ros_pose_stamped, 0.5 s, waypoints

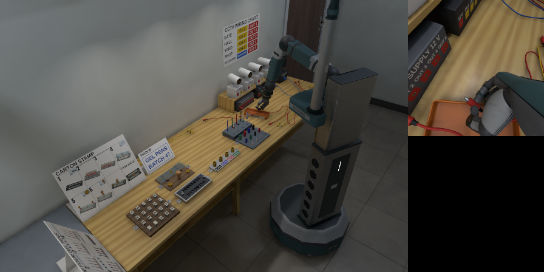R 570 132 27, 14 64 -76, 25 -76 -60, 0, tips 17 35 105, 20 55 108, 7 45 62. Base. Camera -1110 1182 1243, 76 -27 -59, -38 -92 -6
pose: {position: {x: 0.5699, y: 0.1318, z: 0.0272}, orientation: {x: -0.933, y: -0.093, z: -0.109, w: 0.331}}
gripper: {position: 0.0003}
thumb: {thumb_x: 0.0175, thumb_y: 0.0350, thumb_z: 0.1054}
index: {index_x: 0.0196, index_y: 0.0552, index_z: 0.1078}
middle: {middle_x: 0.0065, middle_y: 0.0454, middle_z: 0.0622}
base: {forward: 0.0000, left: 0.0000, turn_left: 0.000}

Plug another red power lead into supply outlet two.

pose: {position: {x: 0.5538, y: 0.1564, z: 0.0263}, orientation: {x: -0.930, y: -0.116, z: -0.101, w: 0.334}}
gripper: {position: 0.0000}
thumb: {thumb_x: 0.0195, thumb_y: 0.0480, thumb_z: 0.1004}
index: {index_x: 0.0216, index_y: 0.0403, index_z: 0.0969}
middle: {middle_x: 0.0065, middle_y: 0.0454, middle_z: 0.0623}
